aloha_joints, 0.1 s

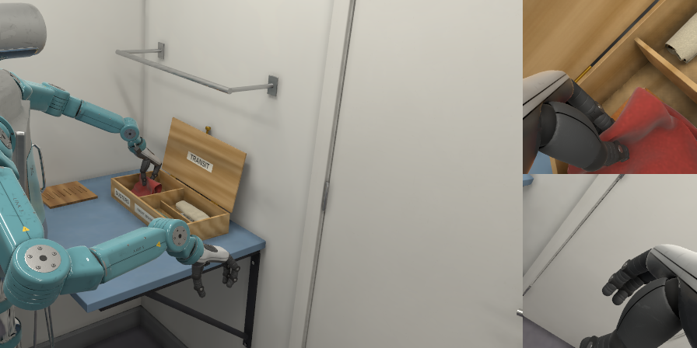R joints 33 60 -42 106 47 -45 22, 515 -299 962, 16 6 -99, 94 31 17, 52, tips 15 13 124, 21 80 125, 4 80 125. L joints 55 64 -74 61 73 -40 23, 491 557 870, -16 -6 -99, -93 -34 17, 0, tips 13 -35 125, 19 -51 125, 5 -50 127. Torso joints 390. Base. Camera 191 -1362 1675, 34 87 -36, 94 -33 9
[0.959, 1.123, -1.285, 1.072, 1.282, -0.691, 0.400, 0.00, 0.013, -0.035, 0.125, 0.019, -0.051, 0.125, 0.005, -0.050, 0.127, 0.578, 1.041, -0.727, 1.846, 0.813, -0.782, 0.392, 0.54, 0.015, 0.013, 0.124, 0.021, 0.080, 0.125, 0.004, 0.080, 0.125, 0.390, 0.000, 0.000, 0.000]

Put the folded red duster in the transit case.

[0.959, 1.091, -1.280, 1.016, 1.298, -0.682, 0.366, 0.00, 0.017, -0.060, 0.116, 0.020, -0.036, 0.119, 0.005, -0.040, 0.121, 0.578, 1.041, -0.727, 1.846, 0.814, -0.782, 0.392, 0.54, 0.015, 0.013, 0.124, 0.021, 0.080, 0.125, 0.004, 0.080, 0.125, 0.390, 0.000, 0.000, 0.000]
